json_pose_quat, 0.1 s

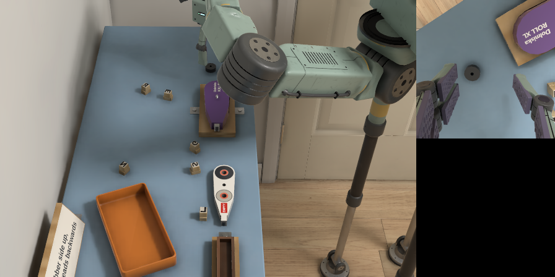R 513 -268 80, 0 1 -100, 73 69 0, 66. Camera 858 862 914, -21 -70 -69, -96 28 0
{"arm": {"position": [0.513, -0.268, 0.080], "rotation": [0.002, -0.395, -0.919, -0.002], "gripper": 0.066}}

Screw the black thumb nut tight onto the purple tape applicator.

{"arm": {"position": [0.508, -0.289, 0.069], "rotation": [0.002, -0.301, -0.954, 0.003]}}
